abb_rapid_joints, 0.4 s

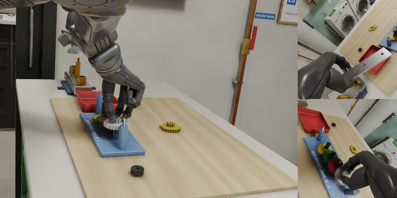R joints 108 37 -119 120 54 -47 70, 439 -65 77, 1 1 -100, 86 52 1, 9, tips 15 33 124, 24 57 125, 6 57 125, -10 43 56, -22 42 52. L joints 130 81 -120 120 86 -59 21, 424 322 182, 0 0 -100, -94 35 0, 23, tips 16 -27 124, 24 -65 126, 6 -65 125, -10 -43 56, -22 -42 51. Torso joints 298. Base. Camera 194 -827 355, 37 89 -28, 93 -36 10
T_ROB_R: MoveAbsJ [108.3,37.4,-118.5,120.3,54.0,-46.9,69.8], vmax, fine, tool0;
T_ROB_R: g_MoveTo 8.8;
T_ROB_R: Set_thumb [15.2,33.1,124.1];
T_ROB_R: Set_index [24.3,57.1,125.5];
T_ROB_R: Set_middle [5.6,56.6,125.2];
T_ROB_R: Set_ring [-10.2,42.5,56.1];
T_ROB_R: Set_little [-22.0,41.6,51.5];
T_ROB_L: MoveAbsJ [130.5,80.6,-119.9,120.4,86.4,-59.0,21.3], vmax, fine, tool0;
T_ROB_L: g_MoveTo 22.6;
T_ROB_L: Set_thumb [15.7,-27.1,124.4];
T_ROB_L: Set_index [23.8,-64.7,125.6];
T_ROB_L: Set_middle [6.3,-64.8,124.7];
T_ROB_L: Set_ring [-10.4,-43.2,55.7];
T_ROB_L: Set_little [-22.1,-41.7,50.7];
Set_torso [298.2];
Set_base [0.0,0.0,0.0];

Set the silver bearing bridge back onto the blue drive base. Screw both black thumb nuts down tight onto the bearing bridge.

T_ROB_R: MoveAbsJ [108.5,37.4,-118.4,120.4,54.3,-47.0,69.7], vmax, fine, tool0;
T_ROB_R: g_MoveTo 16.8;
T_ROB_R: Set_thumb [15.1,28.1,124.3];
T_ROB_R: Set_index [24.6,60.9,125.9];
T_ROB_R: Set_middle [5.6,61.1,125.6];
T_ROB_R: Set_ring [-10.6,42.1,56.6];
T_ROB_R: Set_little [-21.4,41.2,51.8];
T_ROB_L: MoveAbsJ [130.5,80.6,-119.9,120.4,86.4,-59.1,21.3], vmax, fine, tool0;
T_ROB_L: g_MoveTo 7.6;
T_ROB_L: Set_thumb [18.0,-48.9,117.4];
T_ROB_L: Set_index [22.1,-53.1,122.2];
T_ROB_L: Set_middle [5.5,-56.4,121.6];
T_ROB_L: Set_ring [-10.7,-43.5,55.5];
T_ROB_L: Set_little [-21.6,-41.7,50.7];
Set_base [0.0,0.1,0.0];
